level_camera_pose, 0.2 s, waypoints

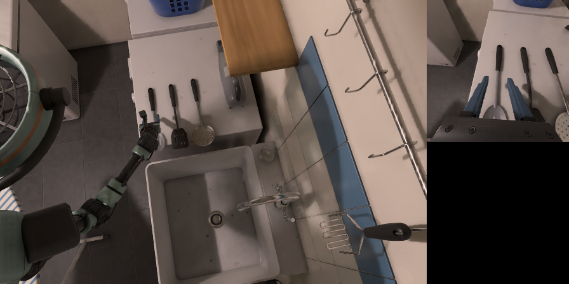R -273 1199 492, -13 71 69, 98 0 18, 42. Camera 1278, 0 95 30, 100 0 0
R432800373487571569598500518042

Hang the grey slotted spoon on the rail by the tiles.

R432802373
